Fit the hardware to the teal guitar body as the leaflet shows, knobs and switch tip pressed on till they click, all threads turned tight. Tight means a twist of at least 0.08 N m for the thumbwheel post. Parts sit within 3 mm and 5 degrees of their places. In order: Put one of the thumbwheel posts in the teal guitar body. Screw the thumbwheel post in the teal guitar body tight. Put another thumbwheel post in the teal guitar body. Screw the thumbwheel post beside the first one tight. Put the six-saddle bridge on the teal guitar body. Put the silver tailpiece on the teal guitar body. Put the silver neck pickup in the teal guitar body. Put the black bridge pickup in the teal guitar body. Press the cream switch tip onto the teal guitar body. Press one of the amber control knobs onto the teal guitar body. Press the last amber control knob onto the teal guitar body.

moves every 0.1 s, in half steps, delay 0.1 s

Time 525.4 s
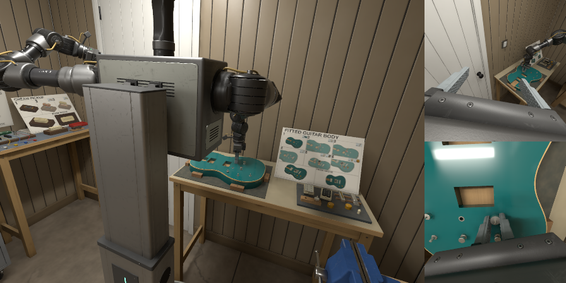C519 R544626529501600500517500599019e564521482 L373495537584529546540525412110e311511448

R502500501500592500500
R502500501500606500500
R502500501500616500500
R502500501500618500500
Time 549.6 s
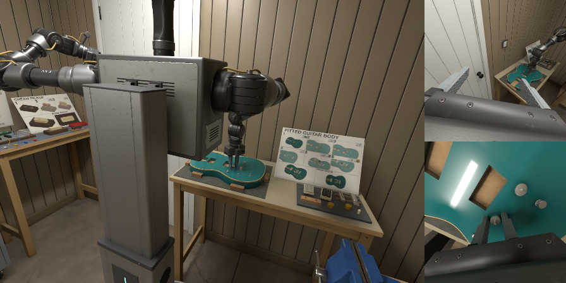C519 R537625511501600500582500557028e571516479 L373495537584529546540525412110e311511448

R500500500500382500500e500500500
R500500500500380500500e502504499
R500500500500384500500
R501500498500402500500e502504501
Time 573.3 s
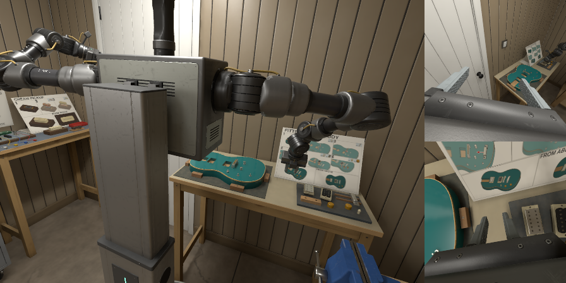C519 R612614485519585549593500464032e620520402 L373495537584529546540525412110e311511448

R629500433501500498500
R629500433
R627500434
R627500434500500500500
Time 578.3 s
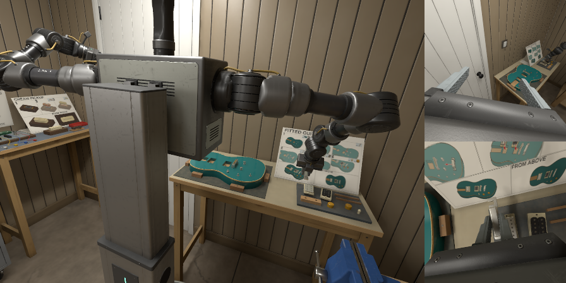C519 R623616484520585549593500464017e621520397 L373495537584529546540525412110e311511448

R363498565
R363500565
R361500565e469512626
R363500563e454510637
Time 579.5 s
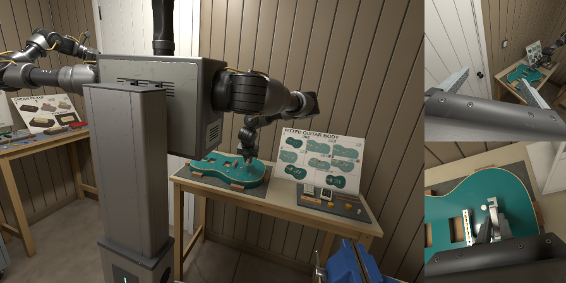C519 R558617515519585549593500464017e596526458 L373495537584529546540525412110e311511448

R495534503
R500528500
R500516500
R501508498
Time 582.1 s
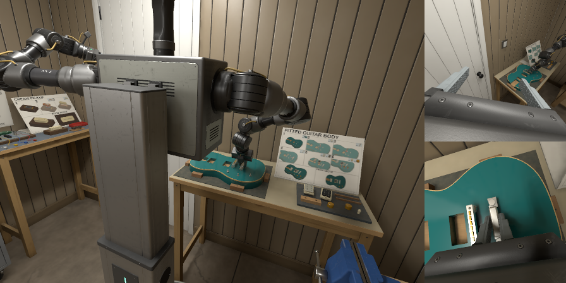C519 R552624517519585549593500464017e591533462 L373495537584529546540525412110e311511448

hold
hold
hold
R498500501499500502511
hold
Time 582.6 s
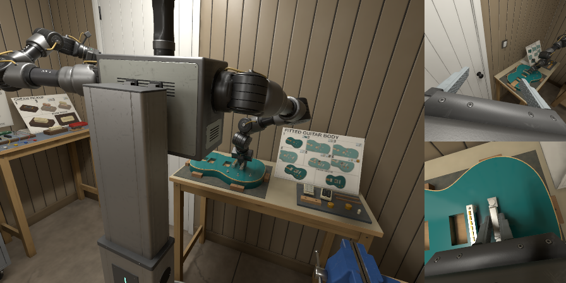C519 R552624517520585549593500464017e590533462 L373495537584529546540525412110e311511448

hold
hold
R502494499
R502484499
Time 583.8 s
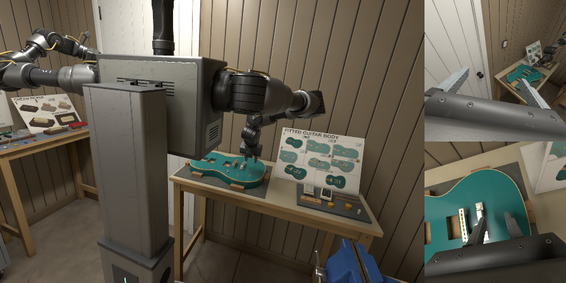C519 R564614509519585549593500463048e600525454 L373496538584529546540524412110e311511448

R614500420500502500500
R616500421
R614500422498502501500
R614500422
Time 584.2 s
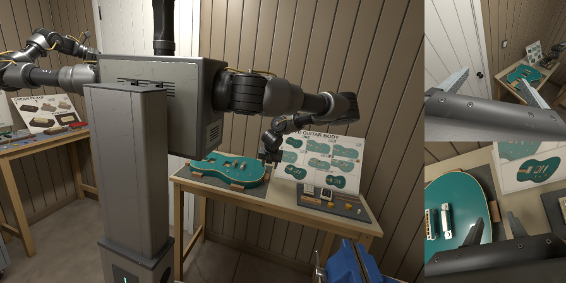C519 R586614494520585549593500462051e614523428 L373495537584529546540525412110e311511448

R613498424499502502500
R615500423500502500500
R608500427500502500500
R598500433500502500500e502482405
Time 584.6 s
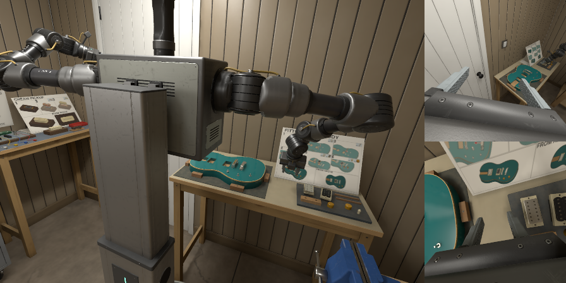C519 R608614480520586548592500461051e620521401 L373495537584529546540525412110e311511448

R583500443500502500500
R568500456500502500500
R548502467500502500500
R530506479
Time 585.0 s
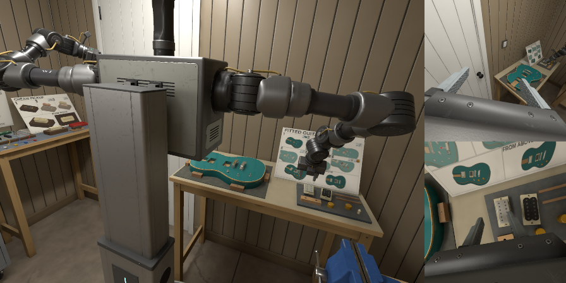C519 R624614469520586547592501460051e620519386 L373495537584529546540525412110e311511448

R518510488
R507512496
R502512499
hold
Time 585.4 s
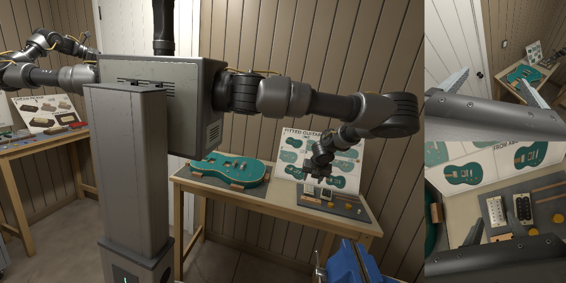C519 R627616467520586547591501460051e620519383 L373495537584529546540525412110e311511448

R500504500
hold
R500502500
hold
hold
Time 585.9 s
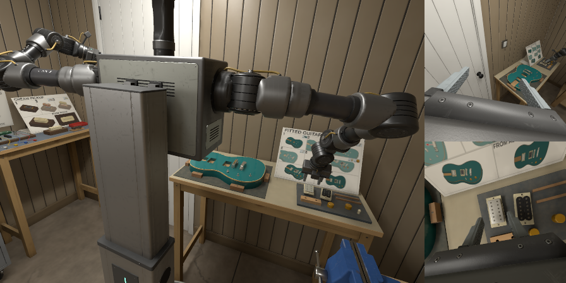C519 R627617467520586547591501460051e620519383 L373495537584529546540525412110e311511448

R503508505
R505520512
R508534519498502499500
R508540523
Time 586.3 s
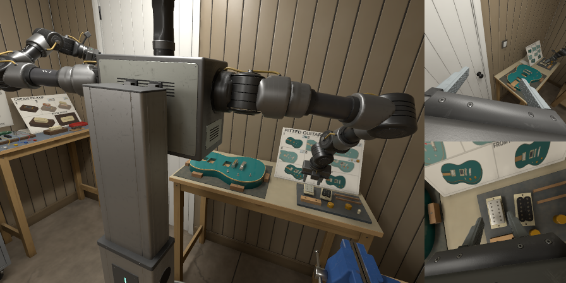C519 R627618468521586547591501459051e620520385 L373495537584529546540525412110e311511448

R510540523
R509536519
R507526514
R504518509
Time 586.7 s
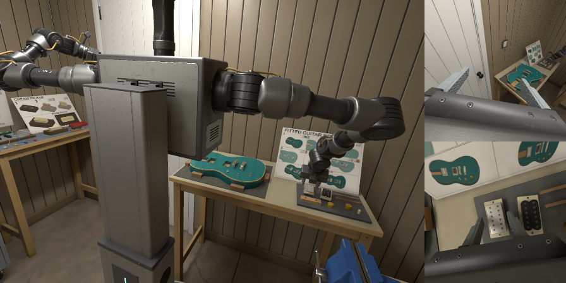C519 R629626472521586546591500459051e620524393 L373495538584529546540525412110e311511448

R503510505
hold
hold
R500500500500500500474
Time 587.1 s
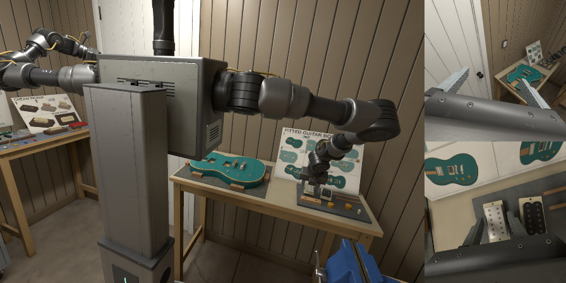C519 R630629473521586546591500459051e620525395 L373495537584529546540525412110e311511448

hold
hold
hold
hold
hold
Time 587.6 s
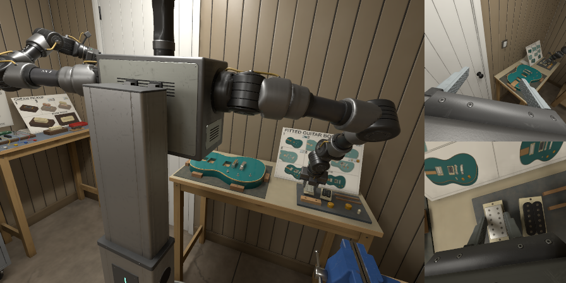C519 R630629473521586546591500459037e620525395 L373495537584529546540525412110e311511448

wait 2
R500486500
R500470500
R495438503
R486416507e502464476
R464414519e503466490
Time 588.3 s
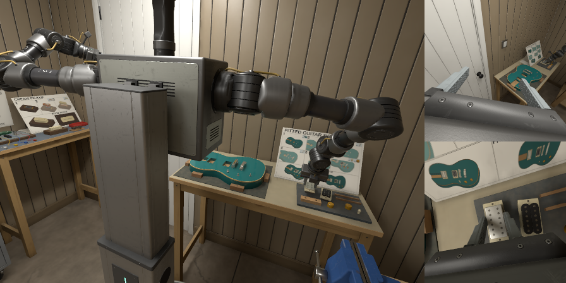C519 R630624473521586546591500459037e620523392 L374495537584529546540525412110e311511448

R440432532500498500500e501474519
R411464547
R392484558
R378498563500498500500
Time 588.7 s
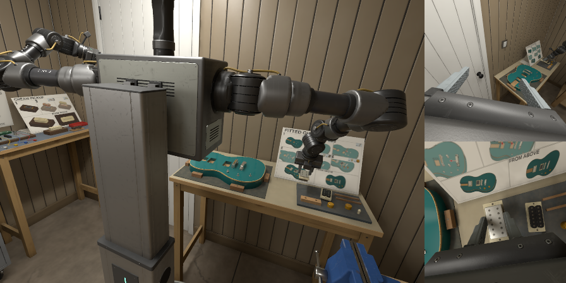C519 R622611477521586547591500459037e621518394 L373495537584529546540525412110e311511448

R372498563e487506619
R372500563500498500500e477506633
R372498563e466504644
R372500563500498500500e448506650
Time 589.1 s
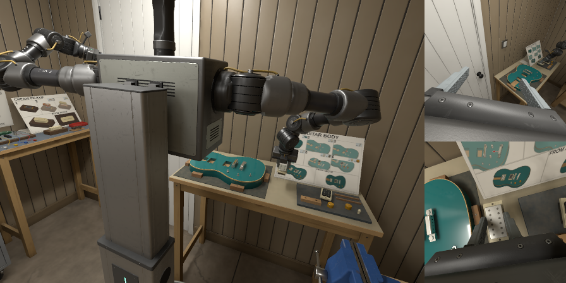C519 R596610490521586547592500460037e618519416 L373495537584529546540525412110e311511448

R374498564
R374498564500498500500
R374498564
R376498562500498500500
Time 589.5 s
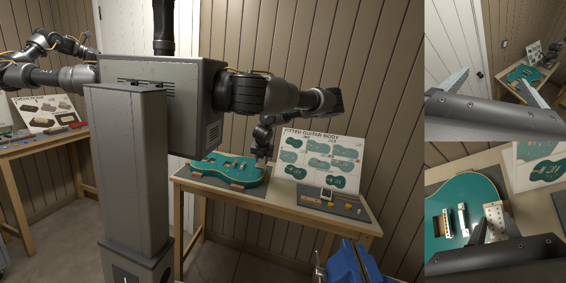C519 R571610503520586547592500461037e607521445 L373495537584529546540525412110e311511448

R374500562e387500623
R374498562
R374498562500498500500
R372498561e374496585
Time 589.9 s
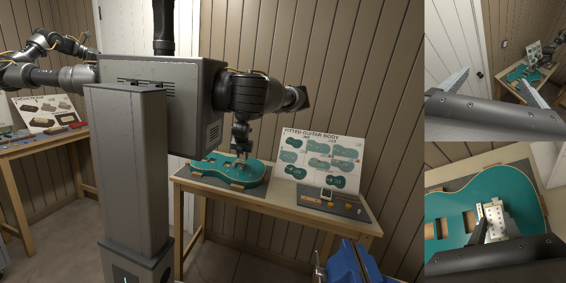C519 R547610515520586547593500462037e586521469 L373495537584529546540525412110e311511448

R377498559e370482575
R386498557500498500500e377488559
R396498551e396498543
R415500540500498500500e416508528
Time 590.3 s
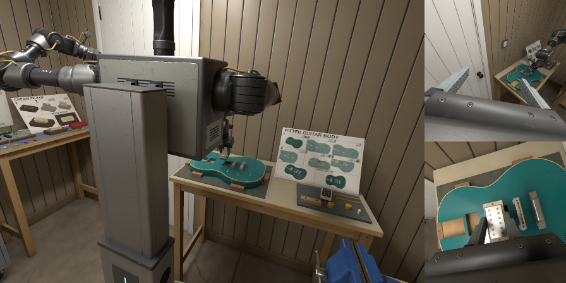C519 R525610526519586547593500463037e562520483 L373495537584529546540525412110e311511448

R434500530e431506519
R459508520
R476518512
R490528506
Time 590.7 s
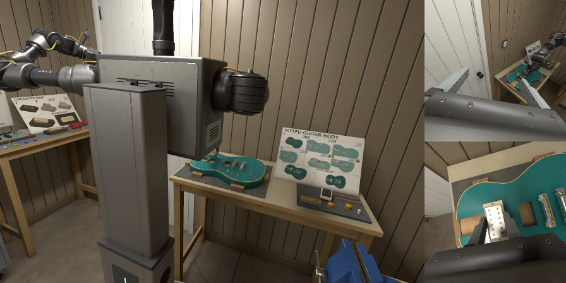C519 R509611534519586547593499464037e547522488 L373496537584529546540525412110e311511448

R496532501
R501526498
R502516501
hold
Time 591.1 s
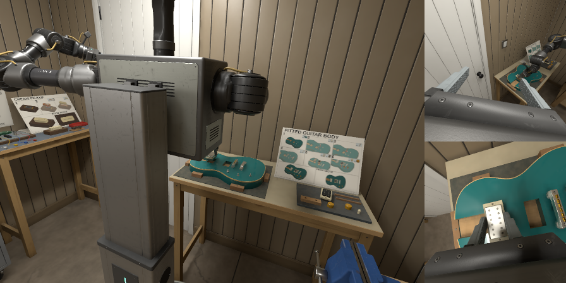C519 R507616535519586547593500464037e545526488 L373495537584529546540525412110e311511448

R501502498
hold
hold
hold
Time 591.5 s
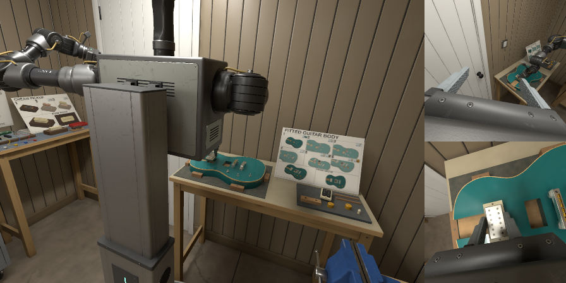C519 R507617535519586547593500464037e546527488 L373495537584529546540525412110e311511448

R500502500
R500506500
R501510498
R501510498502500501500
R501510498
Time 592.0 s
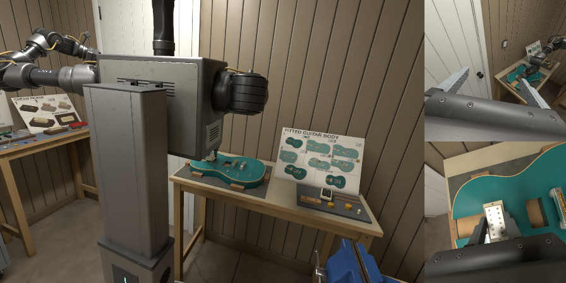C519 R507619534519586547593500464037e545527487 L373495537584529546540525412110e311511448

R502510501
R502510501
R500510500
R501510498
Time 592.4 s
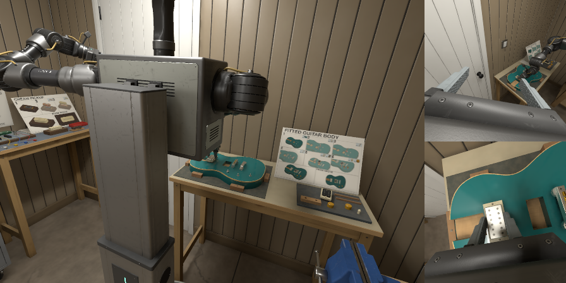C519 R507621535519586548593500464037e545529487 L373495537584529546540525412110e311511448

R501510498
R501510498
R500508500
hold
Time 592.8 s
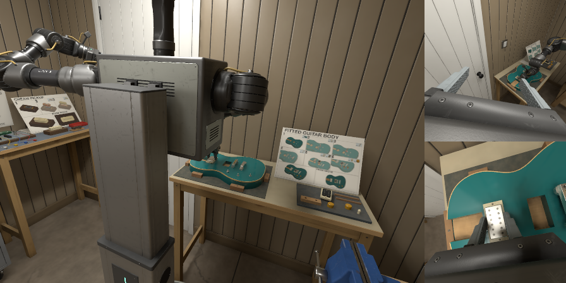C519 R507623534519586548593500464037e545531487 L373495537584529546540525412110e311511448

hold
hold
R500500500
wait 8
R500500500500500500510
hold
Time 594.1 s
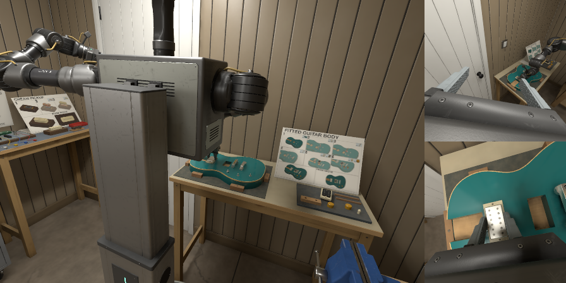C519 R507623535519586548593500464037e545531487 L373495537584529546540525412110e311511448

hold
hold
R500496500
R500488500
R502474499
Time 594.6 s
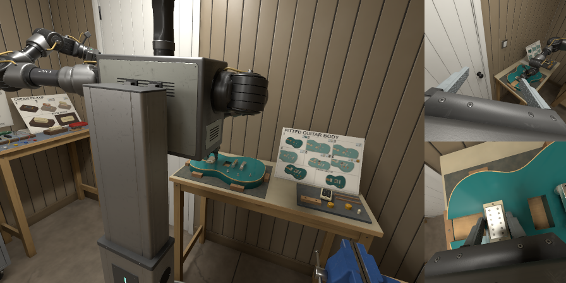C519 R507623535519586548593500464047e545531487 L373495537584529546540525412110e311511448

R505460497
R512454493
R531464483
R558482468500502500513
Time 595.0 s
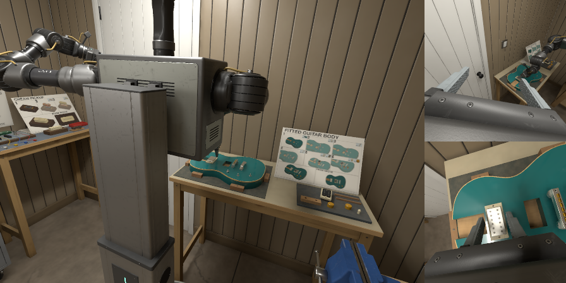C519 R508616534518586548593500464047e547526487 L373495537584529546540525412110e311511448

R587494451500504500500
R612498436
R626500430498504499500e619486451
R629502426498504501500e622484437
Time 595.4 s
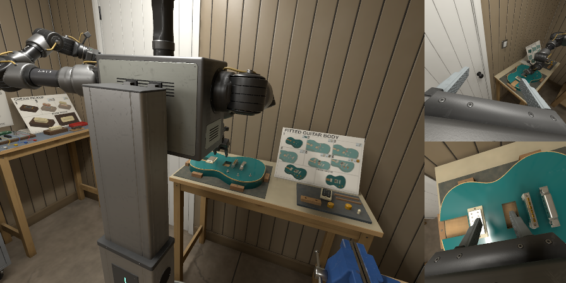C519 R523614526519586548593500462060e562524483 L373496538584529546540524412110e311511448

R631500425499506502500e624484423
R629500426500506500500
R629500426
R629502426498504499500
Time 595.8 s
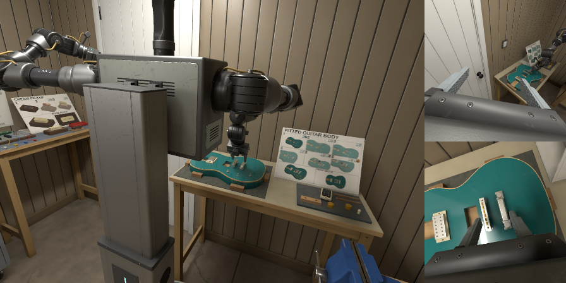C519 R548614511520586547591501459060e586521469 L373495537584529546540525412110e311511448

R631502425500504500500
R630500425500504500500e601492351
R630500425500504500500e585490342
R631498427500504500500e572490335
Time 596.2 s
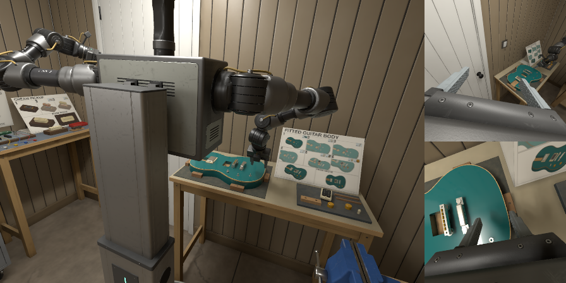C519 R573614497522586546590500457060e608520443 L373495537584529546540525412110e311511448

R629500426500504500500e554492336
R631500425500504500500
R629498426500504500500
R630500425500506500500
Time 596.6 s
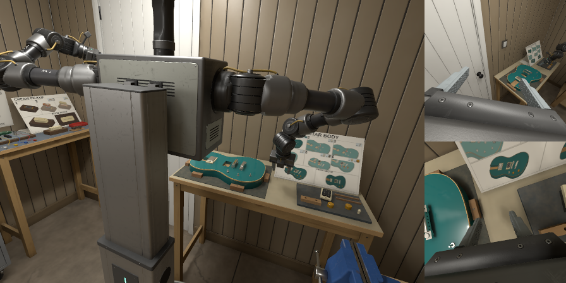C519 R598614483523586545589500454060e619518412 L373495537584529546540525412110e311511448

R629500426
R622500431500504500500
R614500435500504500500
R600500444500504500500
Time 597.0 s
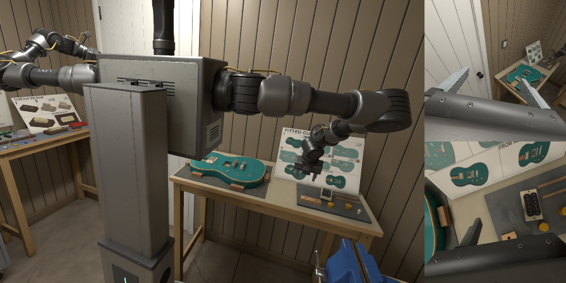C519 R623614468525586544587500452060e620517387 L373495537584529546540525412110e311511448

R583500454500504500500
R561502466501504498500
R539508479
R522514487
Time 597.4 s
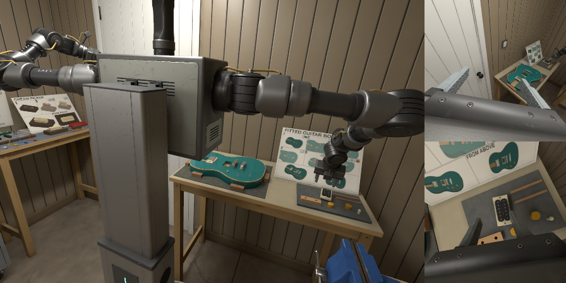C519 R640614459526586544586500449060e619517378 L373495537584529546540525412110e311511448

R510518494
R502518499
R500514500
R500508500
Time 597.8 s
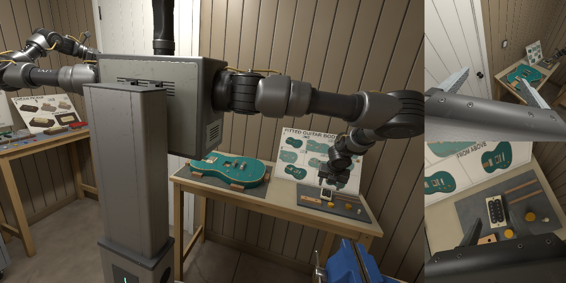C519 R643617457526586544586500449060e619518378 L373495537584529546540525412110e311511448

hold
hold
hold
R503510505
R506520510502502501500
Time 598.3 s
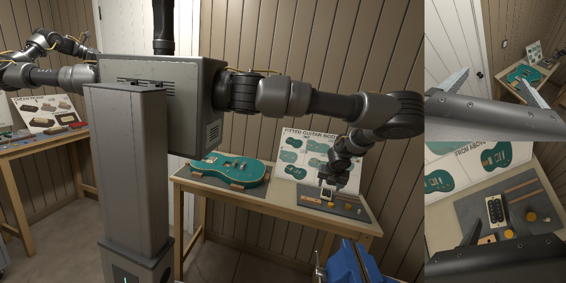C519 R643618457526586544586500449060e619518379 L373495537584529546540525412110e311511448

R510534517
R511540520
R511542521
R510536517
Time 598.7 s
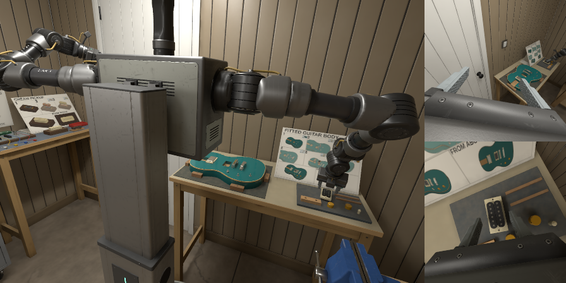C519 R645624460526586544586500448060e620521384 L373495537584529546540525412110e311511448

R509526513
R506518510
hold
hold
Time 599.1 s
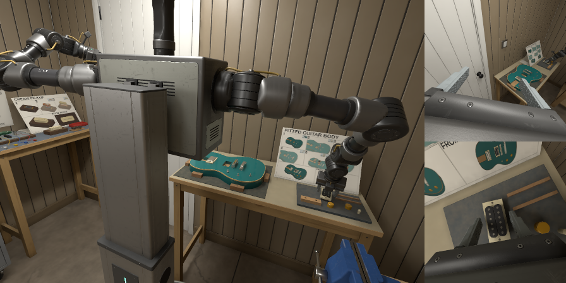C519 R646630463526586544586500448060e620524390 L373495537584529546540525412110e311511448

R502500501
R502500501500500500474
hold
hold
hold
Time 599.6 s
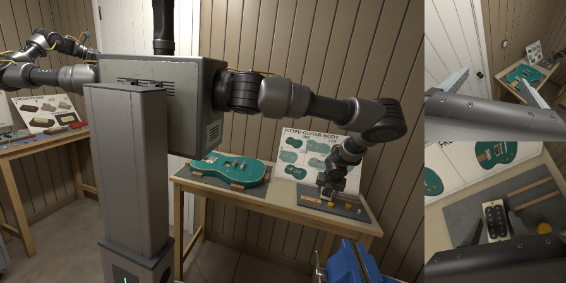C519 R646630463526586544586500448049e620524391 L373495537584529546540525412110e311511448

hold
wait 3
R500486500
R500470500
R495440503
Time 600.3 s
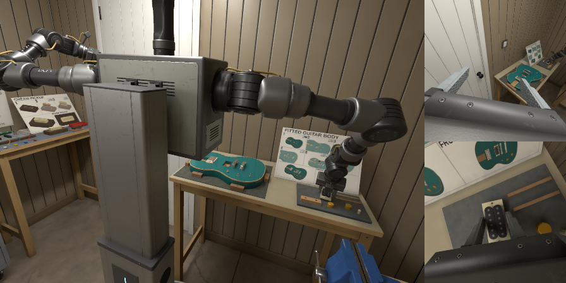C519 R647630463526586544586500448045e620524390 L373495537584529546540525412110e311511448

R483418508
R461414521500498500500
R435434535
R406464552500496500500
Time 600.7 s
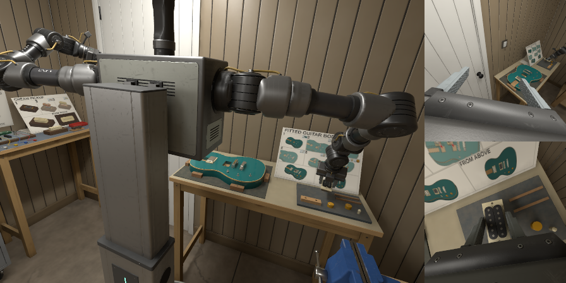C519 R644616465526586544586500448045e620519384 L373495537584529546540525412110e311511448

R386486565499494502500e504496563
R371498572499494502500e505500584
R369498573500494500500e501504599
R365500572500494500500e493508614
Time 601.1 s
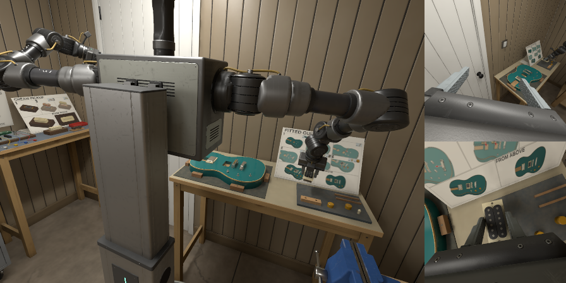C519 R623612476525586545587500451045e621517394 L373495537584529546540525412110e311511448

R366500570500494500500e485504628
R366498570500494500500e472504639
R365500572
R365500572498494499500
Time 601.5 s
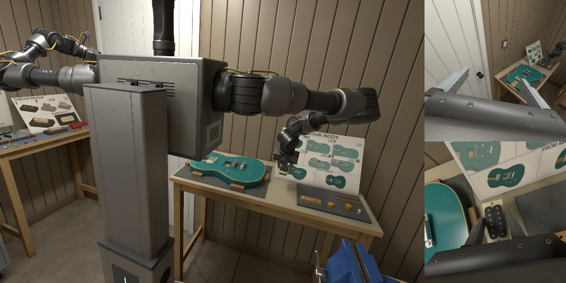C519 R597612490523586546589500454045e618519417 L373495537584529546540525412110e311511448

R367500572
R368498571500494500500e416506647
R368498571500496500500e405504642
R366498570500494500500e393506631
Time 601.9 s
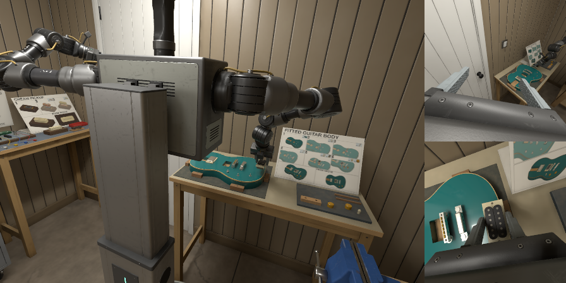C519 R572612504522586546590500457045e606521447 L373495538584529546540525412110e311511448

R370498569500494500500e387506615
R377498565e392506598
R392498556500496500500e401504577
R409500546500494500500
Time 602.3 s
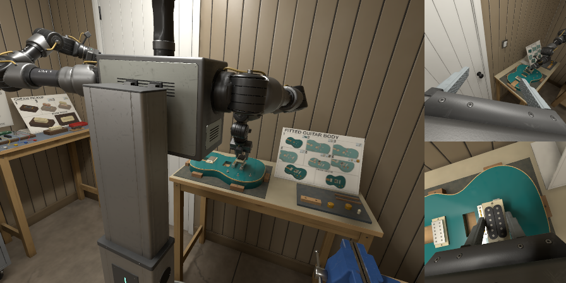C519 R547612518520586547592500461045e585522470 L373495538584529546540525412110e311511448

R433502536
R457508524502496501500
R474518514
R488526505
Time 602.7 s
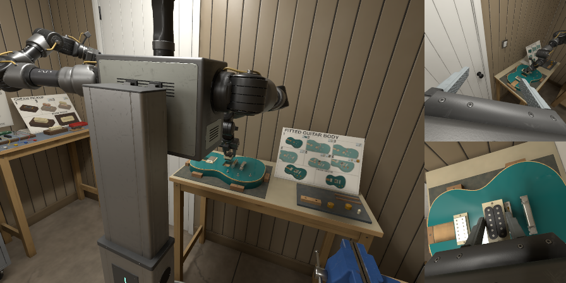C519 R532612525519586547593500463045e571523478 L373495537584529546540525412110e311511448

R498530501
R500524500
R501516498
hold
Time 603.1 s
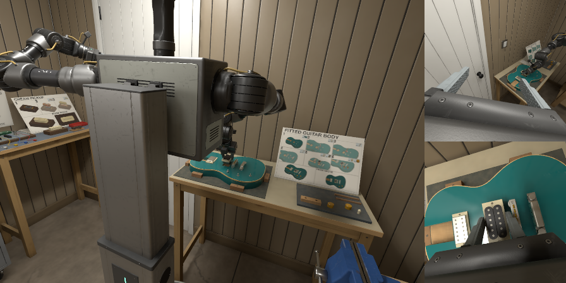C519 R530618526519586548593500464045e570528479 L373495537584529546540525412110e311511448

hold
hold
R500502500
R500506500499500502500
R501512498
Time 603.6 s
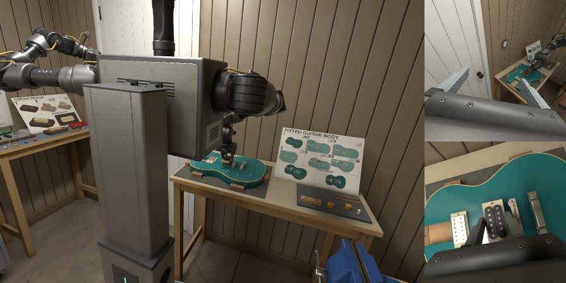C519 R530619526519586548593500464045e570528478 L373495537584529546540525412110e311511448

R502512499
R501512498
R500512500
R500512500
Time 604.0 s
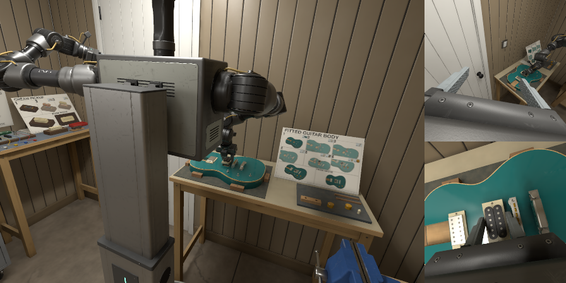C519 R530621526518586548593501464045e570530478 L373495537584529546540525412110e311511448

R500510500
R501510498
R501510498
R501510498
